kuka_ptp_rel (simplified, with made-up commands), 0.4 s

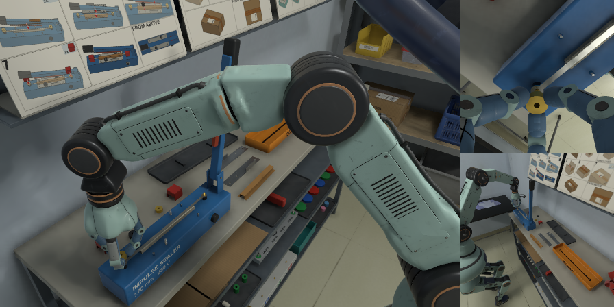R joints -28 25 80 -6 66 -166, 476 255 940, 0 0 -100, -96 -28 0, 16, tips 0 -17 146, 13 7 146, -13 7 146. Torso joints 165. Base. Camera 51 498 1489, 47 -68 -57, -82 -58 1

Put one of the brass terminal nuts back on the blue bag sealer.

PTP_REL {A1 0.08, A2 0.36, A3 0.85, A4 -0.03, A5 -1.19, A6 14.79}
GRIP(0.7)
